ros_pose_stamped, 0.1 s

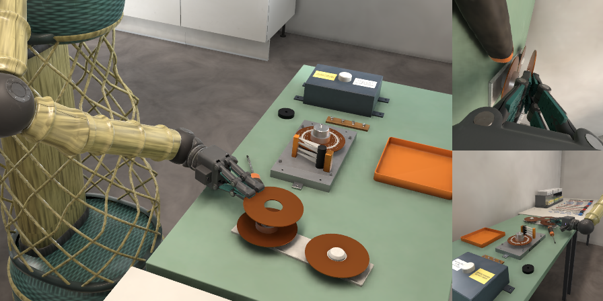R 721 -324 886, 94 -35 -5, 5 -2 100, 1. Camera 1088 -1362 1701, -32 78 -54, 92 40 3
pose: {position: {x: 0.7206, y: -0.3243, z: 0.8863}, orientation: {x: 0.596, y: 0.414, z: 0.394, w: 0.564}}
gripper: {position: 0.0015}

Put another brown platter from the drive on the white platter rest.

pose: {position: {x: 0.7217, y: -0.3470, z: 0.8768}, orientation: {x: 0.605, y: 0.401, z: 0.382, w: 0.573}}
gripper: {position: 0.0000}
